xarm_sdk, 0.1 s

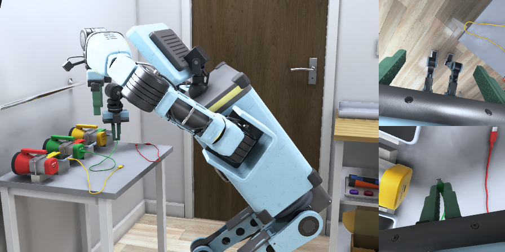R 465 -489 61, 1 -3 -100, -98 -18 -1, 9. L 491 106 322, 0 0 -100, 0 -100 0, 110. Base. Camera 381 1585 621, -11 -96 -24, -99 12 -1
right.set_servo_cartesian([465.2, -488.6, 61.3, -179.7, -1.5, -79.5])
right.set_gripper_position(68)
left.set_servo_cartesian([491.5, 106.1, 321.8, 180.0, 0.0, 0.0])
left.set_gripper_position(850)
base.move(0.0, 0.0, 0.0)

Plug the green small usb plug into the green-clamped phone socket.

right.set_servo_cartesian([461.4, -499.3, 70.3, -179.8, -2.0, -70.5])
right.set_gripper_position(0)
left.set_servo_cartesian([491.3, 106.0, 322.2, 180.0, 0.0, 0.0])
base.move(0.2, -0.1, 0.0)
